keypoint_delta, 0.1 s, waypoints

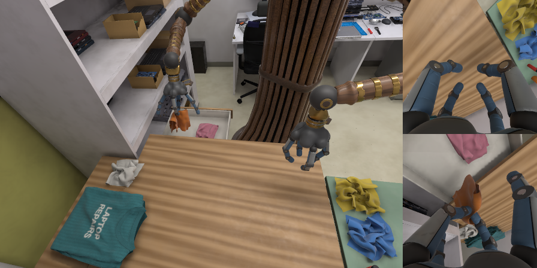R -222 764 865, -5 94 -34, -7 -34 -94, 0, tips 0 -7 177, 115 0 177, 1 12 176, -116 0 177. L 329 730 472, -5 98 -17, 99 3 -14, 55, tips 0 37 179, 37 0 179, 0 -37 179, -38 0 179. Base. Camera 1699, -8 74 66, 99 11 0

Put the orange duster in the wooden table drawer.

R476506525496498493492497494t500524482i500500500m498465473r500500500 L500500500504501498495500500t500500500i500500500m500500500r500500501 B500500500
